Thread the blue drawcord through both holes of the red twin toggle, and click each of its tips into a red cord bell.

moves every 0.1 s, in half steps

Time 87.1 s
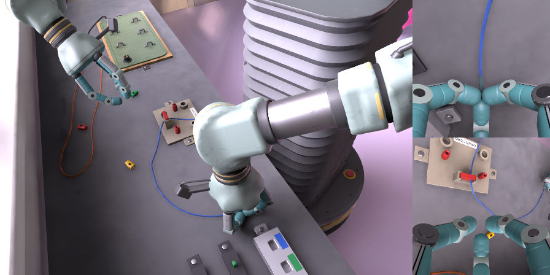C548 R446600374555581478502472404013t500485647i512507647m488507646e440562453 L508632317512599501444506583002t500510632i508496632m493496633e565542313

hold
L502496502
L502494502
L502486502
L502474502
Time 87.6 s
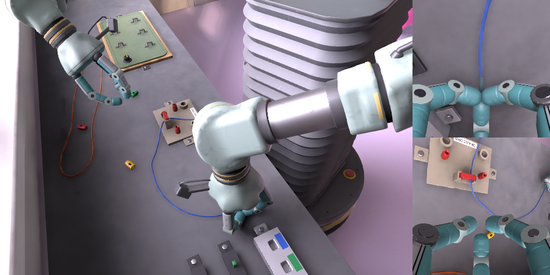C548 R445600374555581478502472404013t500485647i512507647m488507646e440562453 L508631317512599501444506583001t500509632i507496632m493496632e565542313

L495460510502500502500
L486448521506500504500
L471444540511498507500
L453446560517498511500
L437450579521498516500
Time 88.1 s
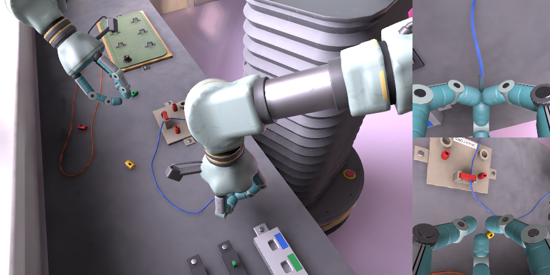C548 R446600374555581478502472404013t500485647i512507647m488507646e440562453 L504622322508599506443500582001t500509632i507496632m493496632e565538314

L428458591524496520500
L422464596526496522500
L420470600528496522500
L418476602528496522500
L417482604528496522500
